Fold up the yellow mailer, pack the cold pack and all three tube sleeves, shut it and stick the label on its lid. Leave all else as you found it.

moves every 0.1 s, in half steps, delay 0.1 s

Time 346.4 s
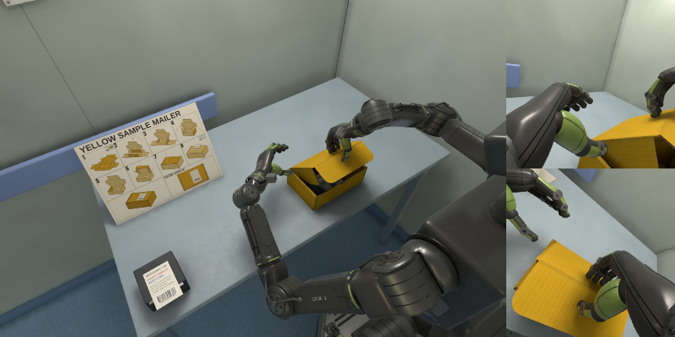C548 R561678419506599490451512586041t515519624i521575625m504575625r488576621l472578609e636655431 L520685420577547543524542412072t515497625i521410626m504410626r487409622l472407608e513703314

hold
hold
R503498500 L480494508500506507500t500508500i500492500m500492500r500492500l500494497
R503498500t500502500 L460488518499512514500t500515499i500487500m500484500r500487500l500488494
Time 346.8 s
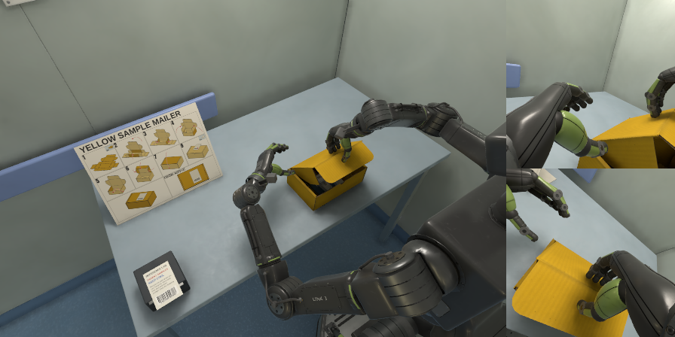C548 R561678419506599489451512586041t516520625i521575625m504575625r488576621l472578609e636655431 L518685421577548542522542412077t515499625i521407626m504407626r487407622l472406607e512701315

L469488529498518520500
L492496539497522528500i500493499r500492500l500495498
L503498544498524530500l500499499
Rt500502500 L504498542498526530500
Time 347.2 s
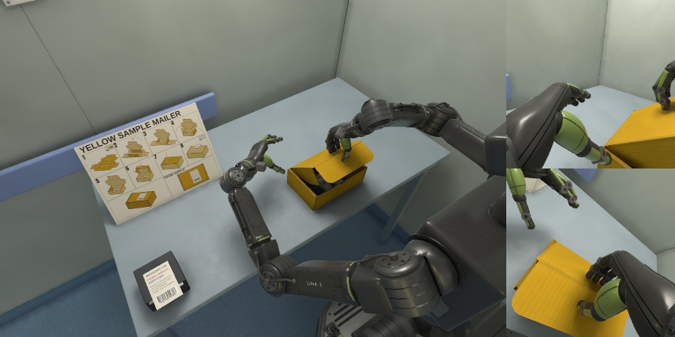C548 R561678419506599489451512586041t515519625i521575625m504575625r488576621l472578609e636655431 L513684428573562529500543410096t515511623i521396625m504394626r487393622l472397603e508691329

L504496542498526530500
L505498541498524530500
L512502535498524530500
Rt500502499 L521504530498524530500
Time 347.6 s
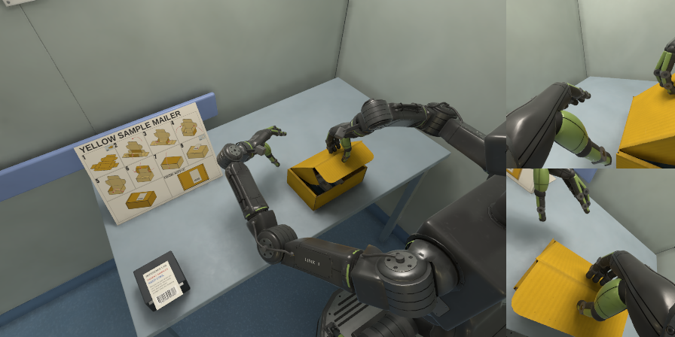C548 R561678419506599489451512586041t515519625i521575625m504575625r488576621l472578609e636655431 L514686436562577515473538411096t515512623i521396625m504394626r487393622l473399604e508678345

L529506525498524530500
L535510520498524530500
Rt499501500 L539512518498526530500
L539512518498526530500
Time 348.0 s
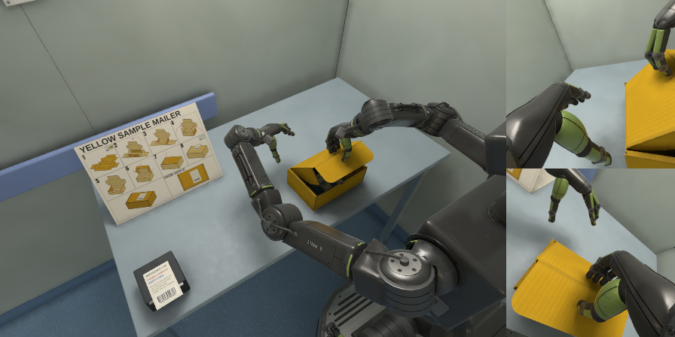C548 R561678419506599490451512586041t515519624i521575625m504575625r488576621l472578609e636655431 L520689441545589503450528418096t515512623i521396625m504394626r487393622l473399604e512669354

L539512518499524529500
L537512517499524529500
L537512517498526530500
L540514516498526530500
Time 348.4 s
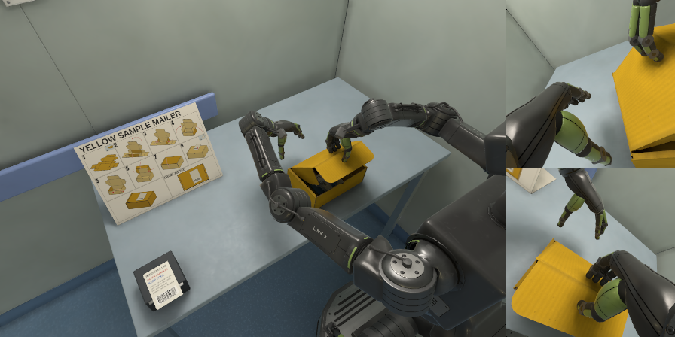C548 R561678419506599489451512586041t515519624i521575625m504575625r488576621l472578609e636655431 L527692444524597495430513429096t515512623i521396625m504394626r487393622l473399604e519662363

L539520514497524528500
L537530510500520524500
L537556500500512514500
L535578488
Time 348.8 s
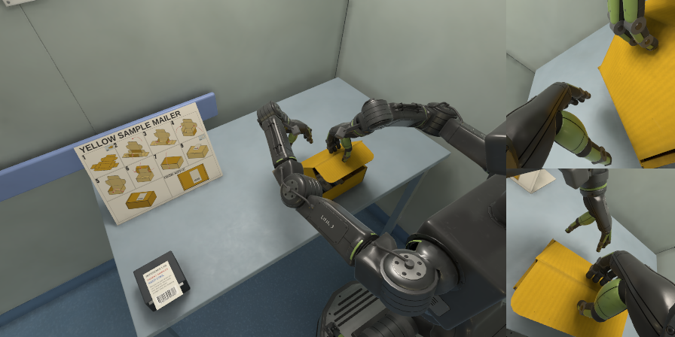C548 R561677420505599489451512586041t515519624i521575625m504575625r488576621l472578609e636655431 L534700447506599491420500440096t515512623i521396625m504394626r487393622l473399604e525662367

L524558483
L514520483502500501500
L510498485
L510496485
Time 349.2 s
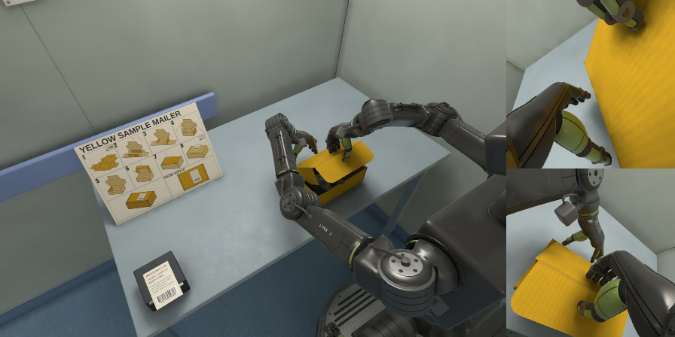C548 R561678420506599489451512586042t515518624i521575625m504575625r488576621l472578609e636655431 L538708444505600492420499441096t515512623i521396625m504394626r487393622l473399604e524671363

hold
hold
hold
hold
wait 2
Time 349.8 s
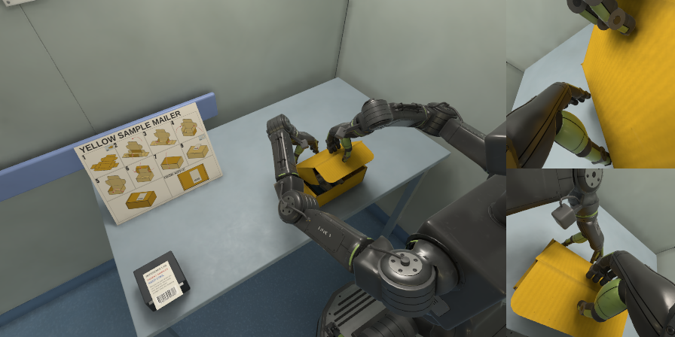C548 R561678420505599489451512586042t515518624i521575625m504575625r488576621l472578609e636655431 L538708443506599491420499441096t515512623i521396625m504394626r487393622l473398603e523672362

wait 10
R508506489505494503500t500497499i500504500m500504500r500504500l500504500e514494505
R517512480511490505500t500494499i500506500m500506500r500506500l500506500e527490510
R518512478514492508500t500491500i500507500m500506500r500506500e527486510
R513508482514496508500t500492500m500504500r500504500l500504500e515486506
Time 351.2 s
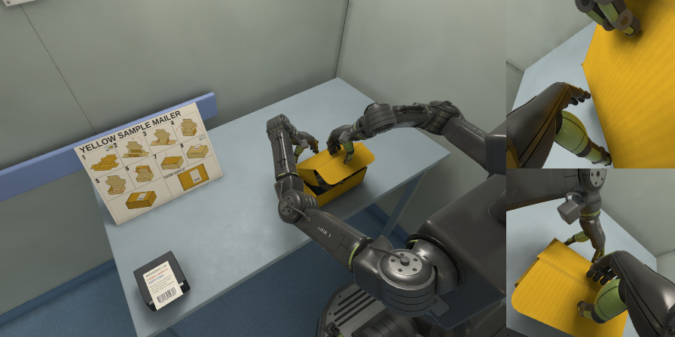C548 R563679417503600495447506585050t515515624i521579625m504580625r488580621l472582609e640653433 L538708443506599491420499441096t515512623i521396625m504394626r487393622l473398603e523671362

R506512492514500508500t500491500i500504500m500504500r500504500l500505500e509490504
R500518500511500508500t500492500i500504500m500505500r500505500l500505500e510496503 Le496494502
R497518505511500508500t500494500l500502500
R495520506511500508500i500502500l500501500
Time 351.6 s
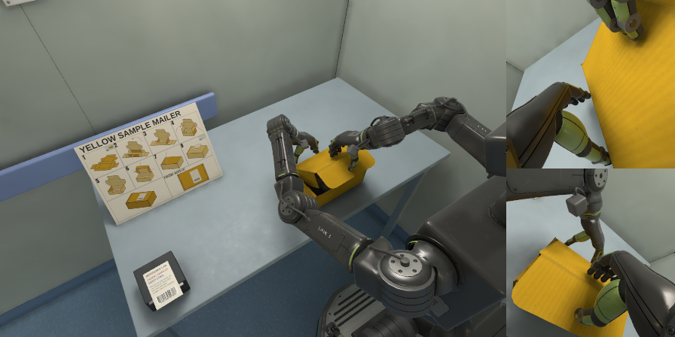C548 R563682417497600504446495584067t515503624i521585625m504585625r488586621l472589609e642652433 L538708443506599491420499441096t515512623i521396625m504394626r487393622l473398603e522671362

R493520510511500508500t500501500
R495516511511500508500t501503500
R497508505t501504501
R499502502503500502500t501505501
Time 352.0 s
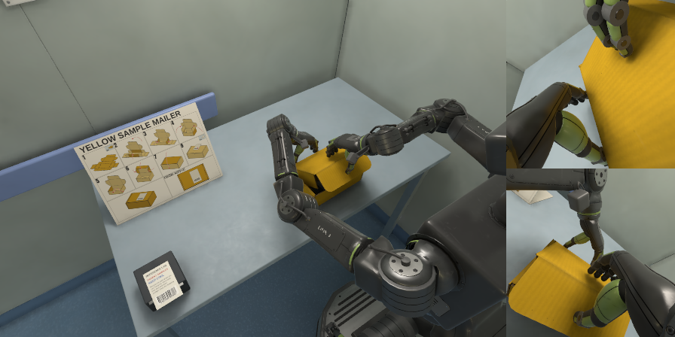C548 R562686419492599512446486583070t515502624i521586625m504587625r488587621l472589609e643654433 L538708443506599491420499441096t514512623i521396625m504394626r487393622l473397603e522671362

Rt501506501 Lt502501500
Rt501508501 Li500498499
Rt501509500 Li500497499
Rt501509500 Lt502500500
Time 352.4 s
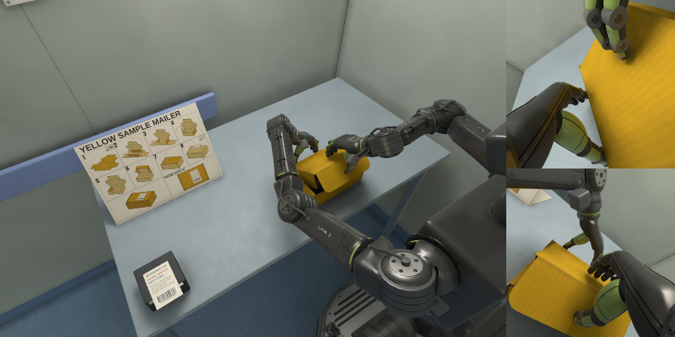C548 R562686419492599513446485583069t515502624i521586625m504587625r488587621l472589609e643654433 L538708443506599491420499441096t514513623i521397625m504394626r487393622l473397603e522671362

Rt501509500
Rt501508500 Li500499500
Rt501508500
Lt503500500
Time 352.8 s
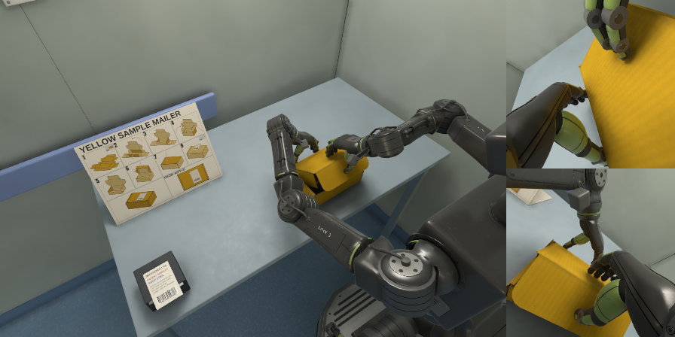C548 R562686419492599513446485583066t515506624i521586625m504587625r488587621l472589609e643654433 L538708443506599491419499441096t514512623i521394624m504394626r487393622l473397603e522671362

hold
Lt503499500
Rt501507501
Lt503497500
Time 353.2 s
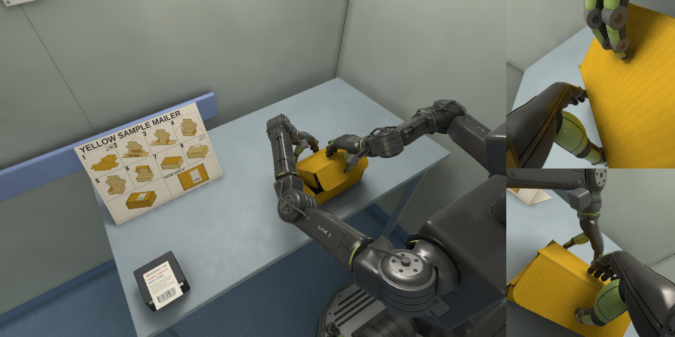C548 R562686419492599513446485583065t515507624i521586625m504587625r488587621l472589609e643654433 L538708443506599491419499441096t515512622i521394624m504394626r487393622l473397603e522671362

Lt504496501
hold
Rt502506500
hold
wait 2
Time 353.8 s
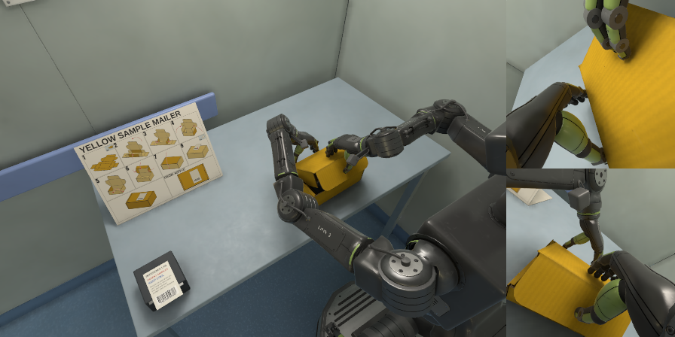C548 R562686419492599513446485583064t515508625i521586625m504587625r488587621l472589609e643654433 L538708443505599491419499441096t515510623i521394624m504394626r487393622l473397603e522671362

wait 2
R500500500t502504500m500499500 Li500501500
R503506495505500503500 Lt504499500
R504512491506500505500t501502500r500496500l500495500
R501508498508500506500t501508500i500496500m500498500r500494500l500494500
R495502506508500506500t500507500 L502498497
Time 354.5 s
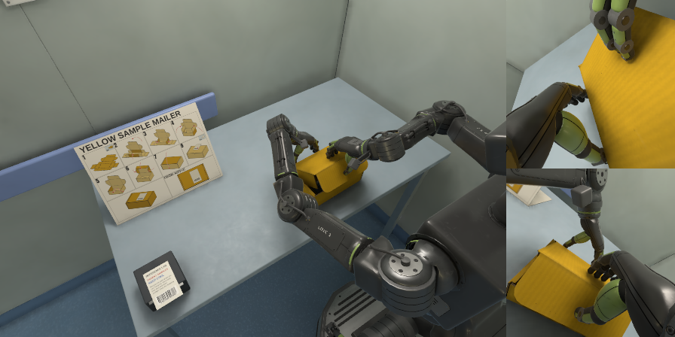C548 R562688418489598516447480582063t515507624i521585625m504585625r488583621l472584609e643656433 L538708443505599491419499441096t515510623i521395624m504394626r487393622l473397603e522671362

R493500510506500505500m500499500
R492502511505500503500t501507500
R493502513506500502500
R493502513505502503500 Li501499500
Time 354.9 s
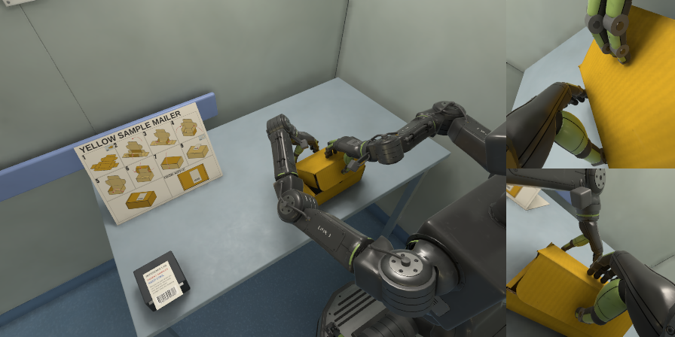C548 R560688421487597520447476581060t514508624i521582625m504584625r488581621l472583609e644656433 L538708443506599491419499441096t515509623i520395624m504394626r487393622l473397603e522671362

R494502508505502503500 Lt505499501
R495504506505500503500 Li501500500
hold
R500502503
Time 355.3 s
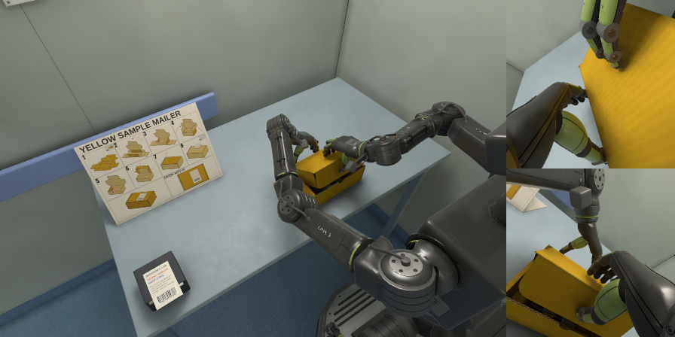C548 R559689422485596522447473581060t514509624i521582625m504584625r488581621l472583609e644657433 L538708443505599491419499441096t515510623i521394624m504394626r487393622l473397603e522671362

Lt505499500
Li501501500
Li500503501
Li500504501
Li500504501
Lt505499500i500505501
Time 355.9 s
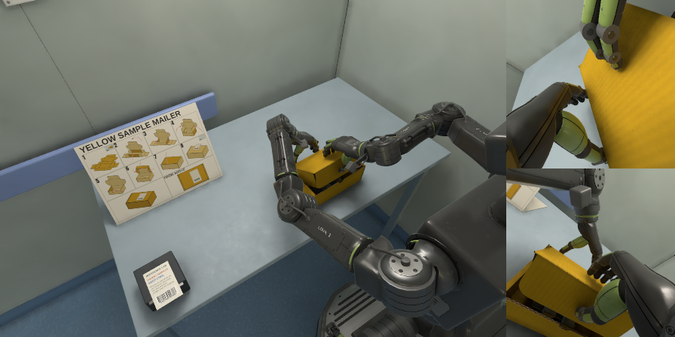C548 R559689422485596522447473581059t514509624i521582625m504584625r488581621l472583609e644657433 L538708443505599492419499441096t515510623i521398625m504394626r487393622l473397603e522671362

Li500505502
Lt505498501i500506502
Li500504501
hold
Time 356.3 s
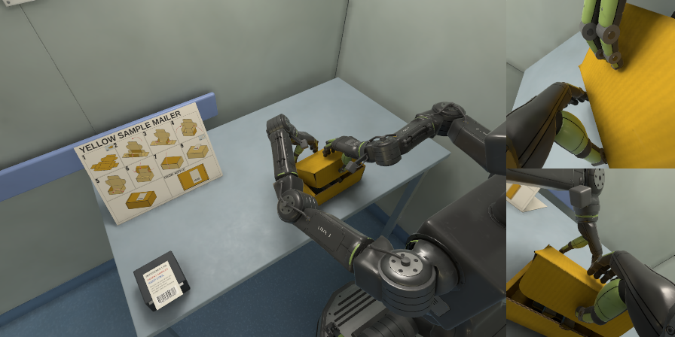C548 R559689422485596523447473581059t514509624i521582625m504584625r488581621l472583609e644657433 L538708443506599492419499441096t515510623i520404626m504394626r487393622l473397603e522671362

hold
Lt505499500i501500500
hold
hold
Lt504499500
Lt504499500
Lt503498500
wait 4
R502506497
R505512494502500501500
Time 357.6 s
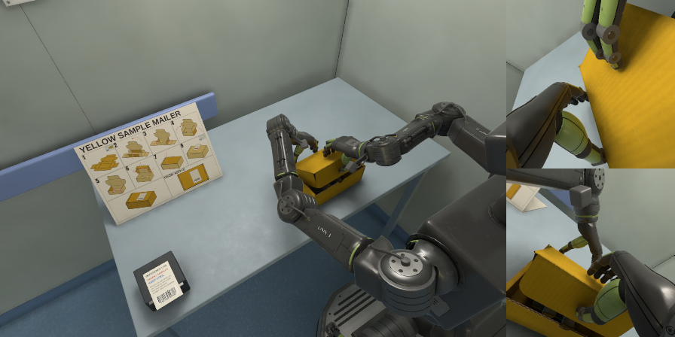C548 R560690422485596523447473581059t514510624i521582625m504584625r488581621l472583609e644657433 L538708443506599491420499441094t515508623i521403626m504394626r487393622l473397603e522671362

R507516490503500502500
R507514490505500503500t501508500i500497500m500497500r500496500l500496500e503506500
R506514492508500506500e501506498
R506514492511500505500i500496500m500497500e503512500
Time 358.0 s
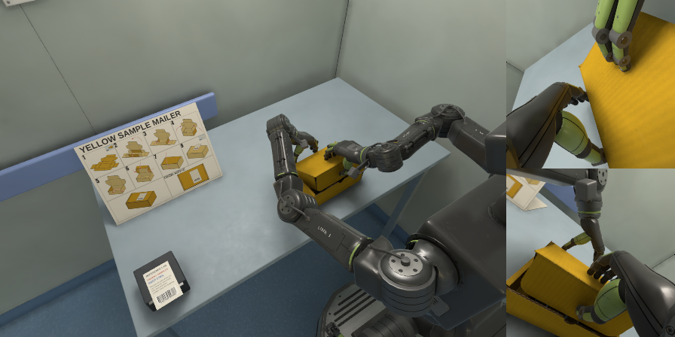C548 R561693420482595526448468579056t514512625i521582626m504583625r488579621l472580609e644659433 L538708443506599491419499441094t515508623i521403626m504394626r487393622l473397603e522671362

R507518490513502507500r500499500e498512499
R507516490513502509500e498516496
R506508492508500506500e501510498
Rt501507499i499495499m500497499l500499500
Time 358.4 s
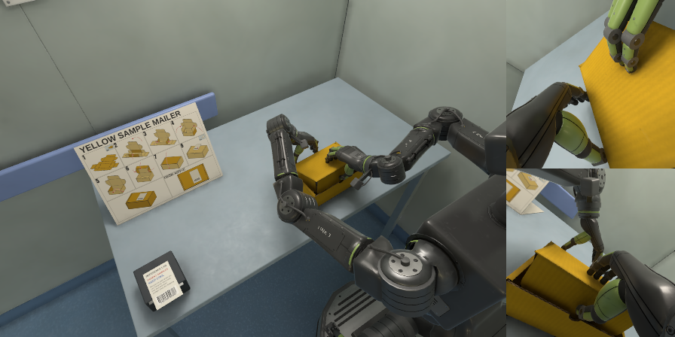C548 R562695419478591534450459576055t514512625i521582626m504583626r488579621l472579609e644661433 L538708443506599491419499441094t516508623i521403626m504394626r487393622l473397603e522671362

Li500494499
Li500492498
Li500493498
hold
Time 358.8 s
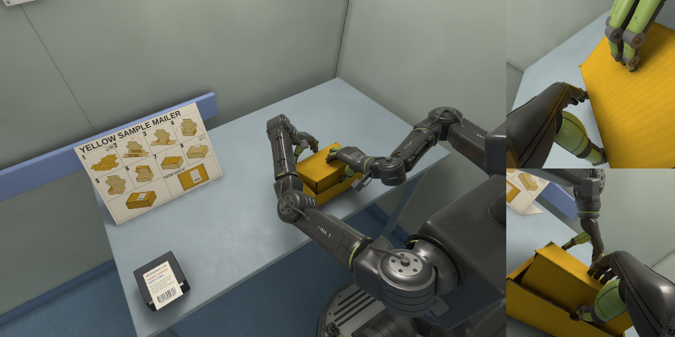C548 R562695419478591534450459576055t514512624i521581625m504583625r488579621l472578609e644661433 L538708443506599491419499441096t516508623i521397625m504394626r487393622l473397603e522671362

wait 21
Ri501496500m500497500
hold
hold
hold
hold
hold
hold
hold
hold
hold
hold
hold
hold
hold
hold
R505502494502500501500
R507504487503500502500t500503500i500498500m500499500
R509506484503500502500t500499500i500501500m500501500r500501500
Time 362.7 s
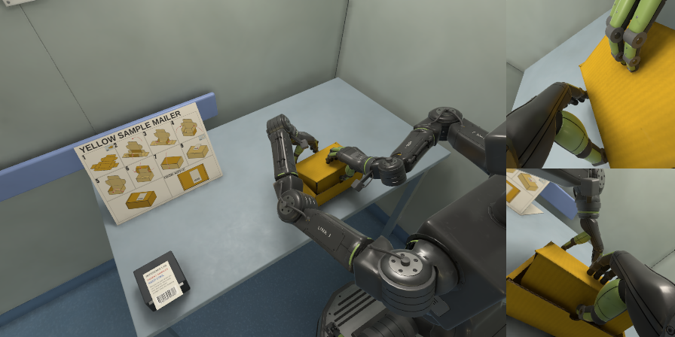C548 R562696418477591535450458576055t515513624i522581625m504583625r488579621l472578609e644662432 L538708443506599491419499441096t517508622i521396625m504394626r487393622l473397603e522671362

R509506484t500497500i500503500m500502500r500503500l500503500
R510506483494500495500t500495500i500504500m500504500r500505500l500505500 Lt500500501
R511506481484500488500t500488500i500510500m500511500r500512500l500516498 Lt498503501
R511508481478500486500i499510500m500511500r500514500 Lt497503501
